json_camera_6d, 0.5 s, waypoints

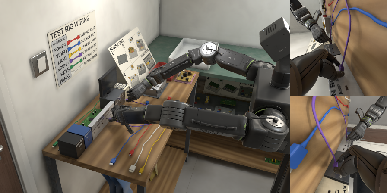R -88 17 1514, -72 41 56, -37 46 -81, 3, tips 12 28 105, 13 49 106, 5 38 55, -9 35 49, -18 34 45. L -162 110 1360, -71 39 58, -36 51 -78, 3, tips 11 -28 104, 14 -49 105, 5 -37 55, -9 -35 49, -18 -35 44. Base. Camera 851, 1 -85 -53
{"right": {"position": [-0.088, 0.017, 1.514], "rotation": [0.588, 0.788, 0.181, -0.365, 0.459, -0.810], "gripper": 0.003, "thumb": [0.012, 0.028, 0.105], "index": [0.013, 0.049, 0.106], "middle": [0.005, 0.038, 0.055], "ring": [-0.009, 0.035, 0.049], "little": [-0.018, 0.034, 0.045]}, "left": {"position": [-0.162, 0.110, 1.360], "rotation": [0.603, 0.766, 0.222, -0.358, 0.509, -0.783], "gripper": 0.003, "thumb": [0.011, -0.028, 0.104], "index": [0.014, -0.049, 0.105], "middle": [0.005, -0.037, 0.055], "ring": [-0.009, -0.035, 0.049], "little": [-0.018, -0.035, 0.044]}, "base": [0.000, 0.000, 0.000]}

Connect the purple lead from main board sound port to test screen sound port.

{"right": {"position": [-0.091, 0.016, 1.516], "rotation": [0.588, 0.788, 0.181, -0.365, 0.459, -0.810], "gripper": 0.000, "thumb": [0.014, 0.041, 0.101], "index": [0.015, 0.036, 0.102], "middle": [0.005, 0.037, 0.053], "ring": [-0.009, 0.036, 0.047], "little": [-0.018, 0.035, 0.044]}, "left": {"position": [-0.165, 0.111, 1.360], "rotation": [0.614, 0.761, 0.208, -0.364, 0.507, -0.781], "gripper": 0.000, "thumb": [0.013, -0.040, 0.101], "index": [0.016, -0.036, 0.101], "middle": [0.005, -0.037, 0.054], "ring": [-0.009, -0.036, 0.048], "little": [-0.018, -0.035, 0.044]}, "base": [0.000, 0.000, 0.000]}
